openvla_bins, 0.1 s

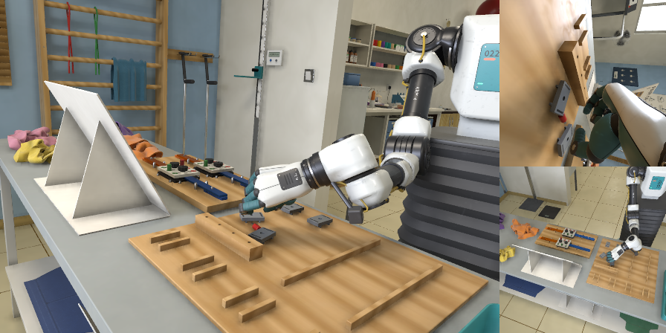R 12 91 746, -44 47 76, -85 5 -52, 15, tips 17 25 107, 17 67 108, 6 43 74, -10 40 66, -21 39 59. Base. Camera 315, 7 -97 -24

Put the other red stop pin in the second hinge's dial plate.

128 130 129 128 128 128 32 128 128 128 128 129 128 128 128 128 128 128 128 128 128 128 128 128 128
